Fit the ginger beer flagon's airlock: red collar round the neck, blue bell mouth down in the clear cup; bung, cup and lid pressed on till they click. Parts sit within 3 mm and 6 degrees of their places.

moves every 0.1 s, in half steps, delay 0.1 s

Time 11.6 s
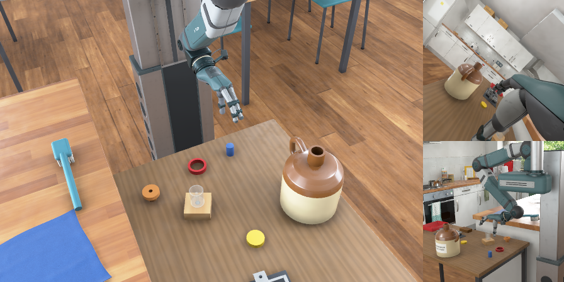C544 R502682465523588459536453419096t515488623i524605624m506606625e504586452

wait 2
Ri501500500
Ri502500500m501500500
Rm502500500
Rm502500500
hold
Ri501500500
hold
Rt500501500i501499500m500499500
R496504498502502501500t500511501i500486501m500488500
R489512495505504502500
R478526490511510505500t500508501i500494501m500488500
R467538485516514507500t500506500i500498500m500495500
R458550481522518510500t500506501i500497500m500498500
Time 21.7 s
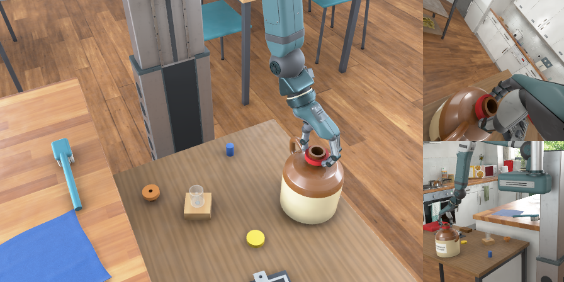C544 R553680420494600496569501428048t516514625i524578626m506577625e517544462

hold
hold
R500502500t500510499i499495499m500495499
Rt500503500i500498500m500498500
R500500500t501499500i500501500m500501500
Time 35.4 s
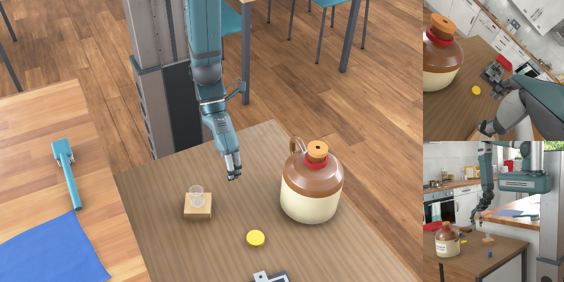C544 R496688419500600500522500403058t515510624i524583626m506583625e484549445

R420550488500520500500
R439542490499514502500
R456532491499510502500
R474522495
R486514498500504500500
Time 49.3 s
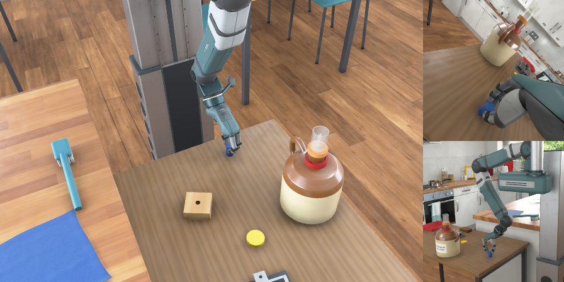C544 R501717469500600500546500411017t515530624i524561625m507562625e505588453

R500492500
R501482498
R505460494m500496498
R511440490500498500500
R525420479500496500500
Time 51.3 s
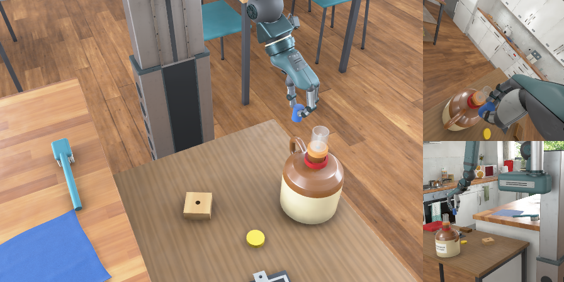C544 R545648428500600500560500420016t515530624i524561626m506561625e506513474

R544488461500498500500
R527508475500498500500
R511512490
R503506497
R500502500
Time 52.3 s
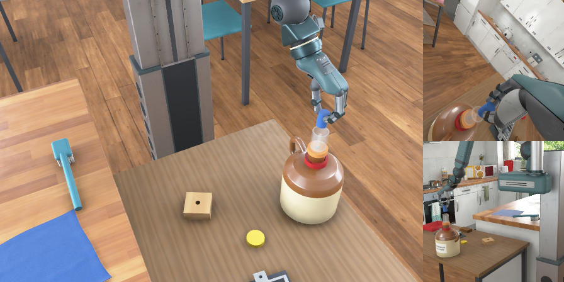C544 R554647421500600500561500421016t515530624i524561626m506561625e508516473

R495528498506520487500
R496536498505516489500
R498538499
R500532500
R500526500
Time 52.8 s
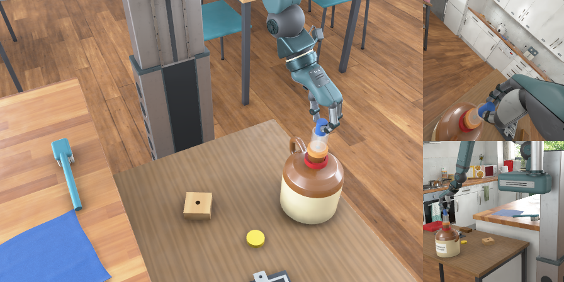C544 R553655420506600502553499415016t515530624i524561625m506561625e510522469

R500514500
hold
hold
R500502500t500507498i499495498m500498499
Rt500502500i500498500m500499500
Rt500499500i500501500m500501500
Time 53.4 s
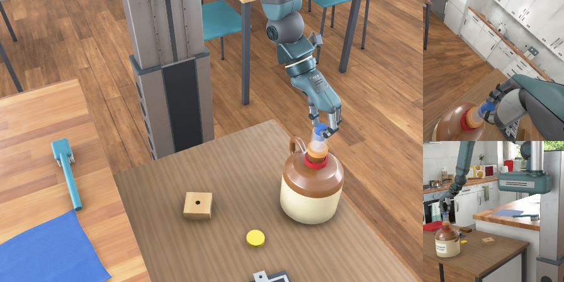C544 R553657420506600502553498415017t515529624i524561625m506561625e511524468

Rt500497500i500503500m500503500
R497498501t500495500i500505500m500505500
R497494501
R500482500t500499500i500506500m500504500
R500472500m500503500
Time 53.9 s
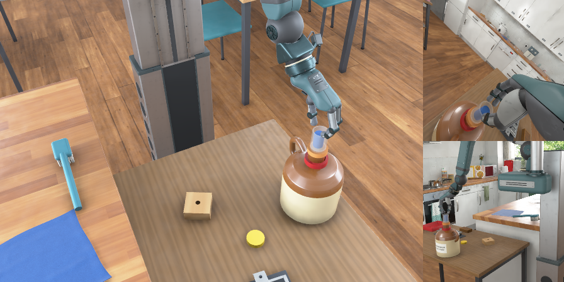C544 R553656420506600502553499415027t515524624i524566626m506566625e511522469

R500466500t500501500
R500470500i500501500
R500480500
R500492500
hold
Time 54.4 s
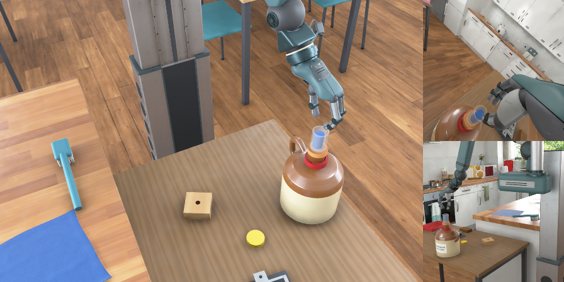C544 R553650421506600502553499415029t515525624i524569626m506569625e509518471

hold
R500498500
hold
hold
hold
R502504495503500503500t500488500i500512500m500512500
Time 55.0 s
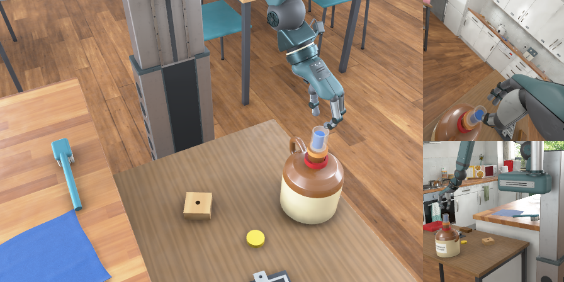C544 R553649420506600502553499415029t515525624i524569626m506569625e509518471

R507508490507498508500t500483500i500516500m500517500
R512514483514496513500
R517518477518496517500
R521524474523494522500
R521526472524492524500
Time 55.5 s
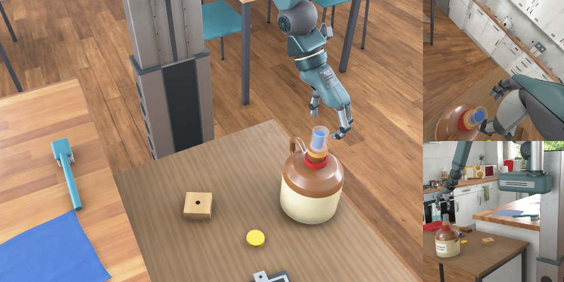C544 R556653417496599513555513417061t515509624i524585626m506585625e511523468

R521530474520490523500
R516532479516490518500
R509532489510494511500
R502528495
R500522500
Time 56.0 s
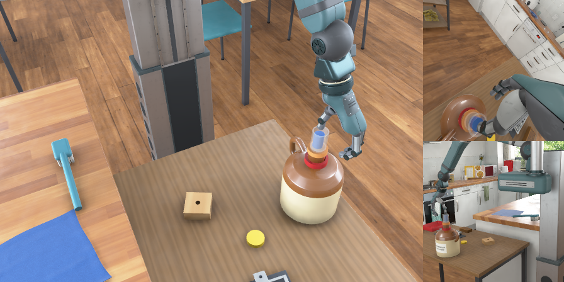C544 R559661413479594528557535425062t515508624i524585626m506585625e515536464

R500514500
R502508501500498500500
R502502501
R504500502
hold
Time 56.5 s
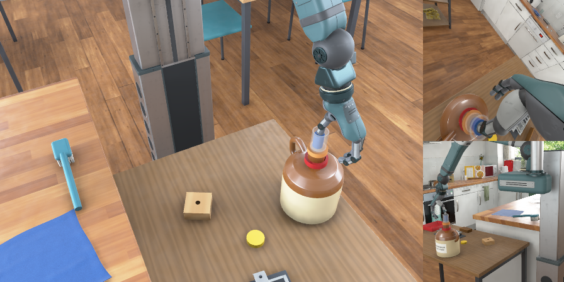C544 R559663413479594527557535426063t515508624i524585626m506585625e516537463

R502500501
hold
R500496500t501501501
R500490500
R499480502498500499500
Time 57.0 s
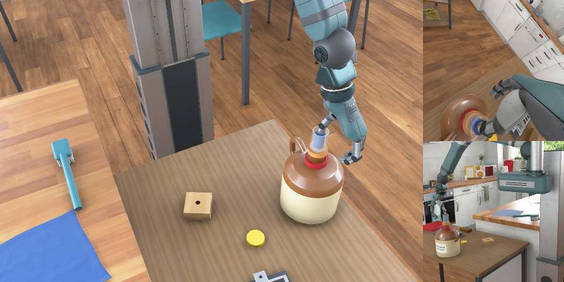C544 R560662413479594527557535426062t515508625i524585626m506585625e516537464

R497472503496500498500
R491468509492500494500t500500499
R486466516483500488500
R480470524479500484500
R476474529476500480500
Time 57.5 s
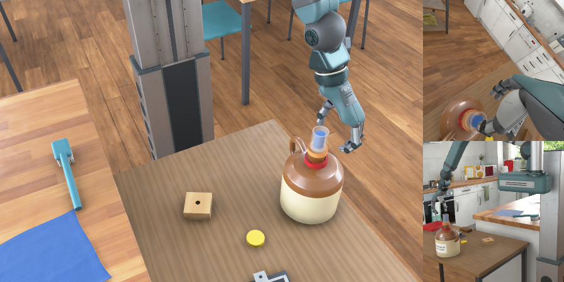C544 R558655416487598517560522423062t515509624i524585626m506585625e512526468

R477478527477500483500
R481480522481500485500
R486486516485500489500
R491492511491500491500
R495498506495500496500
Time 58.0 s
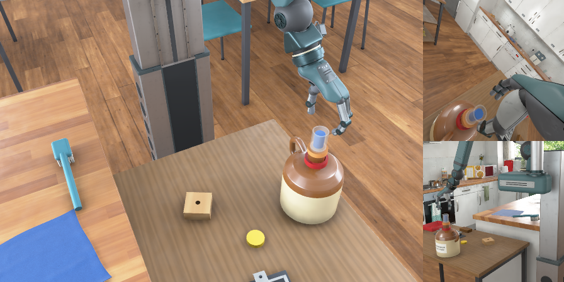C544 R554650420499600501561501421062t515508624i524585626m506585625e509518471

hold
R500500500
R500500500500500500500
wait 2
R492504494500502500500t500498500i500502500m500502500
R482510485500504500500
R471530476500508500500
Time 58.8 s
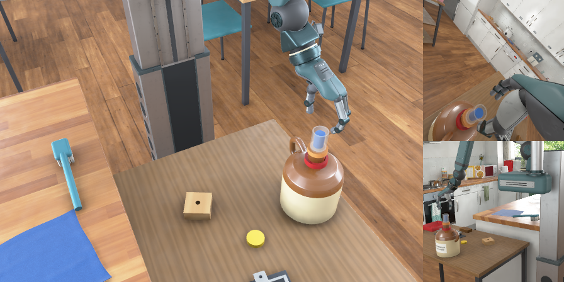C544 R552651420500600500560500420063t515508624i524586626m506586625e509519470

R461552469500510500500
R453570463500512500500
R449580461500514500500
R449584461500514500500
R448584461498512499500
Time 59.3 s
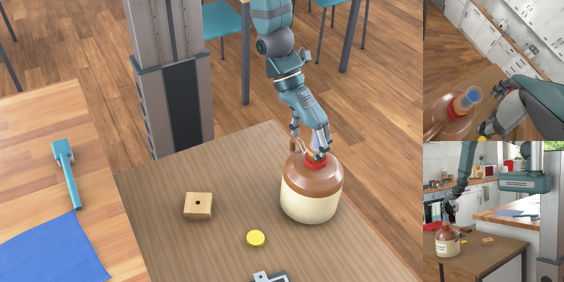C544 R542667411500600501552501415065t515507624i524587626m506587625e507533459

R449584461498512499500
R449586461498512499500
R449586461500512500500
R449586461500512500500
R450586464500512500500
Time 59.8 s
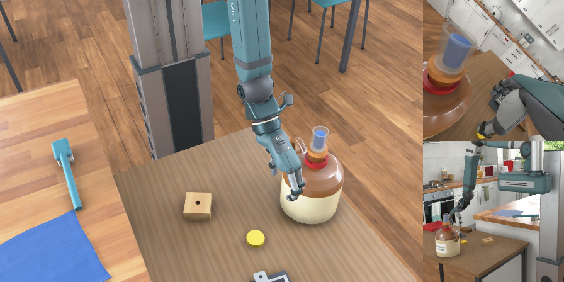C544 R529689402500600501542501409065t515507624i524587626m506587625e502555450

R452586465498512499500
R454582466498510499500
R460576468498508499500
R467562476500508500500
R476546485
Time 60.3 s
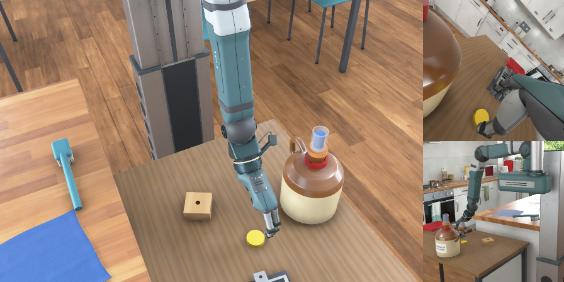C544 R518710393500600500533500406065t515507624i524587626m506587625e495576446

R487528490498502499500
R492516494
hold
R498502499500500500500
hold
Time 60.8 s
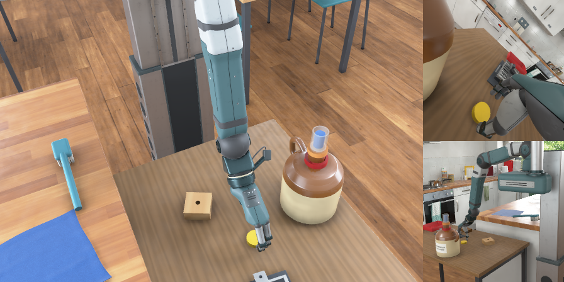C544 R516716391500600500532500405065t515507624i524587626m506587625e493581447

hold
R499520502t500508500i500495500m500494500
R499538502t500514500i500488500m500488500
R499540502m500488500
R500526500t500511500i500488500m500488500
R500512500t500501500i499499500m500496500
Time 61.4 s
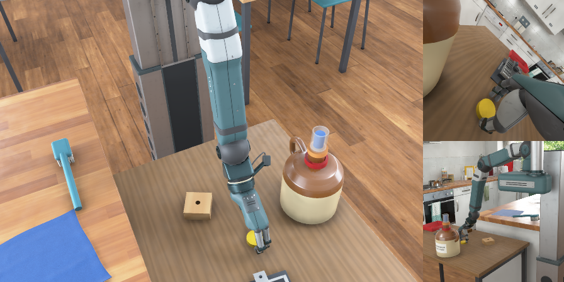C544 R516722391500600500532500405043t515519624i524576626m506576625e493588448

Rt500502500i499498500m500500499
Rt501508499i499497499m500499499
Rt501512498i499494499m500496499
hold
Rt500512498i500493499m500494499
Rt500512498i500492499m500493499
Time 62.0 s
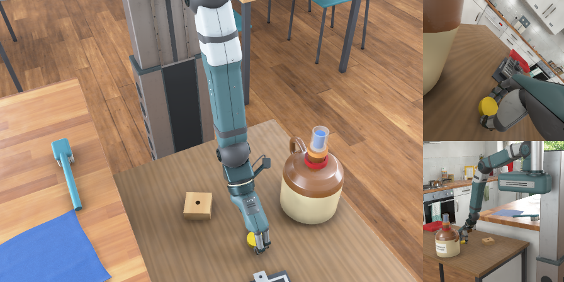C544 R516723391500600500532500405039t516520624i524575625m506575625e493588448

R500494500
R500482500m500494499
R500460500
R502436501
R506410505500498500500
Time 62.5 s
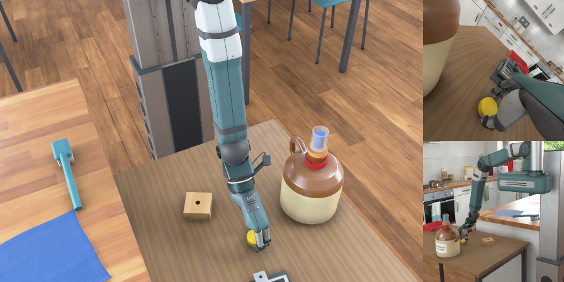C544 R516717391500600500532500405039t515520624i525574626m506574625e494580446

R512392508
R517386512500496500500
R521386516502494501500
R529388522502492501500
R536390527502492501500
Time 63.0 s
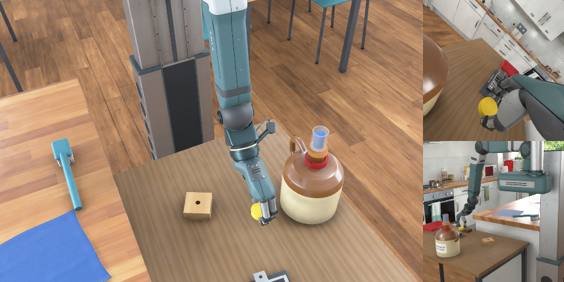C544 R520690394500600500535500406039t515520624i525574626m506574625e496551448

R544394533500490500500
R551400539500488500500t502513498
R558408546502486501500
R564414551502484501500
R571424557502482501500
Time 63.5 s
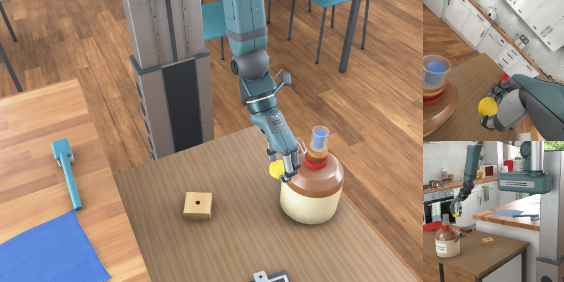C544 R532664404500600500545500410039t515520624i525574626m506574625e501527459

R576434559500480500500
R576448559500482500500
R570464554502484501500
R554482540502486501500
R538494528500490500500
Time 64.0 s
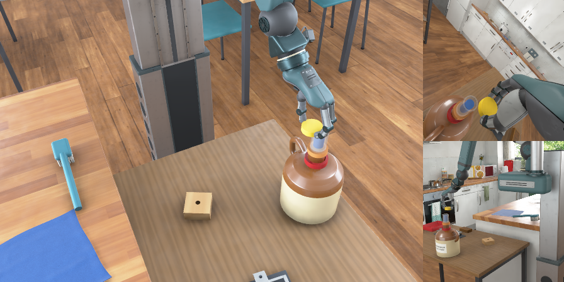C544 R549650418500600500558500419039t516520624i525574626m506574625e508518471

R521500516
R509502509
hold
R502502501
R500502500500500500500
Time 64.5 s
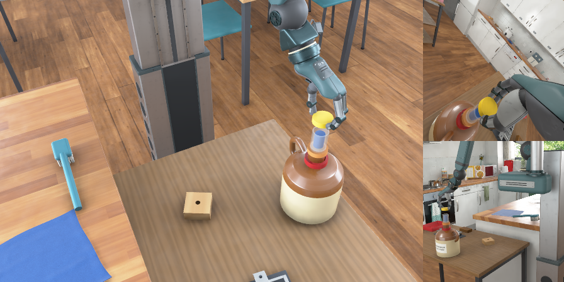C544 R553650421500600500561500421039t516520624i525574626m506574625e509518472

hold
R500500500
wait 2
R502512495506496507500
R506524492509494513500
R506530492510496511500
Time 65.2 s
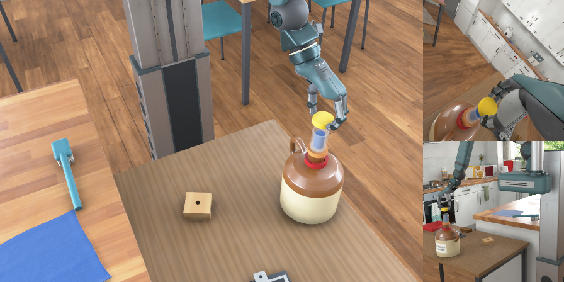C544 R553651420497600502562504422039t516520624i525574626m506574625e510520470

R502528496507498508500
R497520501
R495514506497500497500
R495514506489500491500
R496514505484500486500
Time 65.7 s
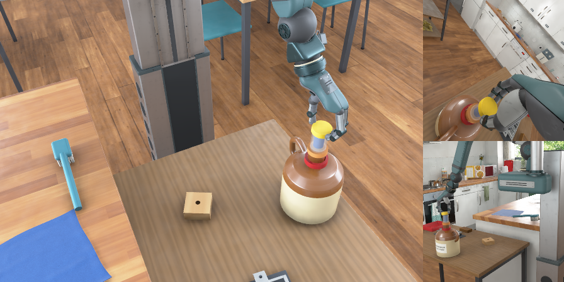C544 R553657420494600505563508423039t516520624i525574626m506574625e512524469

R498510504487500490500
R499504502
hold
hold
Rt500507499i499497499m500497499
R500502500t500501500i500500501m500499500
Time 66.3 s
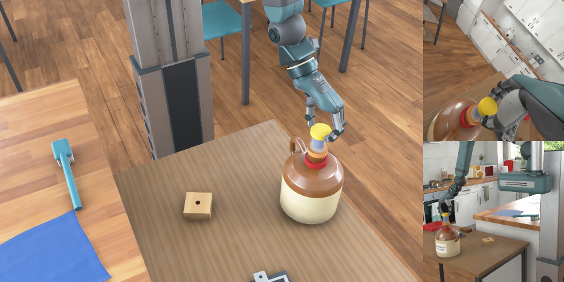C544 R553659421499600498563499423039t516520624i525574626m506574625e512525468

R500500500t500498500i500502500m500502500
R500496500t500496500i500504500m500504500
R500490500t500493500i500507499m500508500
R497484501t500493500
R492480507t500496500m500504500
